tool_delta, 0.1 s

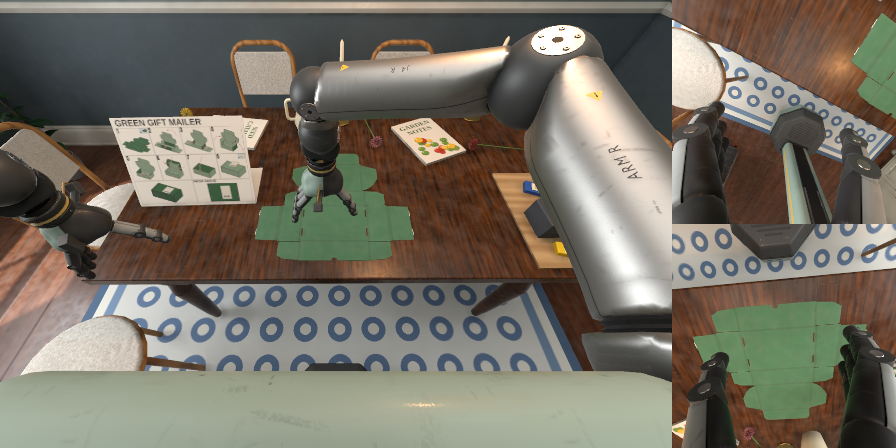R -29 516 401, 0 100 0, -100 0 0, 126, tips 0 -75 145, 23 74 147, 0 74 147, -23 74 147. L -438 469 258, 4 100 8, 92 -7 39, 126, tips 0 76 145, 23 -74 147, 0 -74 147, -23 -74 147. Base. Head 0 55. Camera 1498, 0 82 57, 100 0 0

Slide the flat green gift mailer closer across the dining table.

R500500500500500500500 L512498511494504471500 B500500500 E500500
